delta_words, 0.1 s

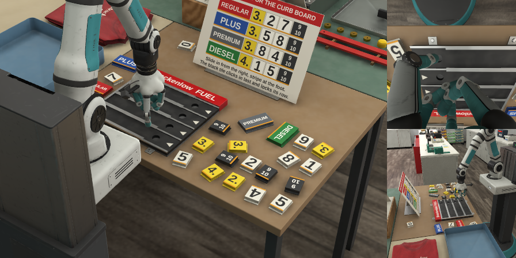R -134 1195 1551, 1 100 -2, 1 2 100, 63, tips 0 -53 147, -20 7 93, 19 27 146, -19 27 146, 13 4 121. Base. Camera 1280, 0 63 78, 100 0 0

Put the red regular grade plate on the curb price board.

R left 37 down 4 away 54 cw 7 tipleft 1 close 1t500500500i500500500m500500500r500500500l502500498
